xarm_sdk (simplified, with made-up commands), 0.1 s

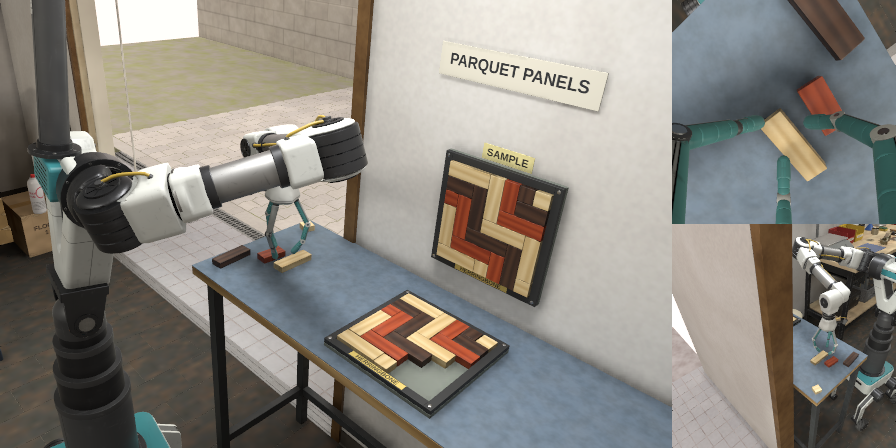R 500 -3 53, -1 2 -100, 85 52 0, 48, tips 0 -30 199, 27 15 199, -27 15 200. Base. Camera -162 -1114 797, 53 71 -46, 81 -58 5
arm.set_servo_cartesian([499.5, -2.9, 53.4, 179.9, -1.0, 121.3])
arm.set_gripper_position(235)
arm.move_thumb(0.0, -30.5, 199.1)
arm.move_index(26.5, 15.4, 199.3)
arm.move_middle(-26.6, 15.0, 199.7)
base.move(0.0, 0.0, 0.0)

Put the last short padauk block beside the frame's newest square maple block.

arm.set_servo_cartesian([502.4, 39.6, 43.7, 179.9, -0.2, 124.1])
arm.move_index(26.5, 15.5, 199.3)
arm.move_middle(-26.5, 14.6, 198.9)
base.move(0.0, -0.1, 0.0)
